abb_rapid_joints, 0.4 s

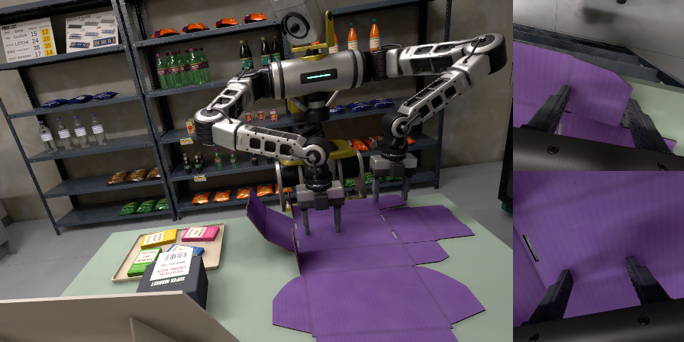R joints 76 27 -98 92 77 -76 73, 440 -87 15, 0 0 -100, 9 100 0, 66. L joints 94 38 -123 120 78 -59 79, 338 132 23, -1 -6 -100, 7 100 -6, 68. Torso joints 459. Base. Camera 1125 -211 457, -93 -3 -35, 2 99 -15
T_ROB_R: MoveAbsJ [76.5,26.6,-98.4,91.7,77.0,-76.2,72.9], vmax, fine, tool0;
T_ROB_R: g_MoveTo 66.2;
T_ROB_L: MoveAbsJ [93.8,38.3,-122.6,119.6,77.8,-59.1,79.0], vmax, fine, tool0;
T_ROB_L: g_MoveTo 68.4;
Set_torso [458.6];
Set_base [0.0,0.0,0.0];

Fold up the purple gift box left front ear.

T_ROB_R: MoveAbsJ [75.3,25.9,-99.1,90.3,76.3,-75.0,72.5], vmax, fine, tool0;
T_ROB_L: MoveAbsJ [94.3,37.8,-121.5,119.5,79.4,-59.2,78.6], vmax, fine, tool0;
T_ROB_L: g_MoveTo 66.3;
Set_torso [457.4];
Set_base [0.1,0.0,0.0];
